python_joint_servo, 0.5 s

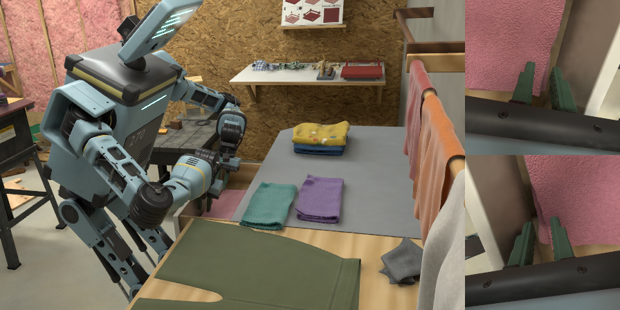R joints 82 25 -86 115 70 -82 -3, 312 -13 766, -21 21 -95, 98 5 -21, 22. L joints 72 51 -75 127 70 -80 -14, 309 156 764, -19 -23 -95, -98 -5 21, 21. Torso joints 408. Base. Camera 895 -1268 1512, -32 87 -38, 94 32 -7
right.servo_j([1.426, 0.432, -1.498, 2.015, 1.214, -1.423, -0.060])
right.gripper.move(0.022)
left.servo_j([1.256, 0.883, -1.315, 2.217, 1.230, -1.397, -0.252])
left.gripper.move(0.021)
torso.move(0.408)
base.move(0.000, 0.000, 0.000)

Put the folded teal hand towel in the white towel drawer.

right.servo_j([1.498, 0.431, -1.452, 2.116, 1.227, -1.493, 0.015])
right.gripper.move(0.025)
left.servo_j([1.343, 0.908, -1.283, 2.326, 1.260, -1.453, -0.174])
left.gripper.move(0.024)
